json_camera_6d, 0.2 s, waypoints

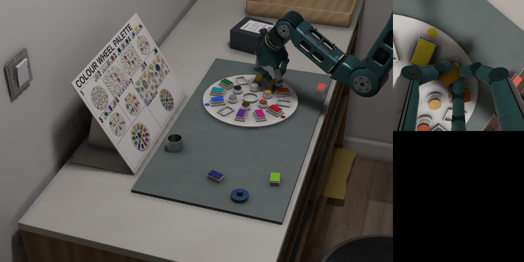R 251 -165 2061, 22 62 75, 92 12 -36, 18, tips 0 -21 152, 9 5 147, -17 10 152. Base. Camera 1121, -3 -81 -58
{"arm": {"position": [0.251, -0.165, 2.061], "rotation": [0.312, -0.776, 0.548, 0.925, 0.115, -0.363], "gripper": 0.018, "thumb": [0.000, -0.021, 0.152], "index": [0.009, 0.005, 0.147], "middle": [-0.017, 0.010, 0.152]}, "base": [0.000, 0.000, 0.000]}

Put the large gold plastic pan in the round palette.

{"arm": {"position": [0.251, -0.165, 2.064], "rotation": [0.311, -0.739, 0.598, 0.923, 0.086, -0.374], "gripper": 0.003, "thumb": [0.000, -0.014, 0.149], "index": [0.009, 0.005, 0.147], "middle": [-0.008, 0.005, 0.148]}, "base": [0.000, 0.000, 0.000]}
